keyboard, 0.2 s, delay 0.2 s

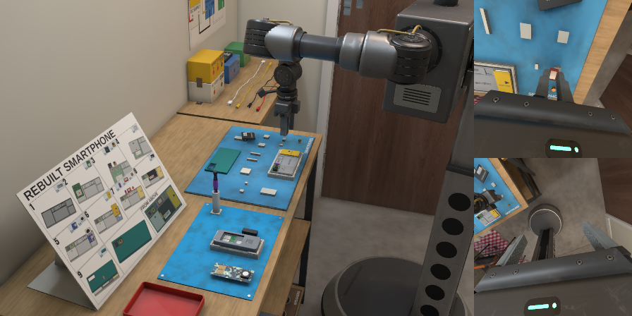R 398 409 1735, 0 100 0, 53 0 85, 110. L 164 775 1535, -1 100 0, 39 0 92, 15. Camera 1644, 0 50 87, 100 0 0

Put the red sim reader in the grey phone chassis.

L> a7 r1 s35 e19 x4
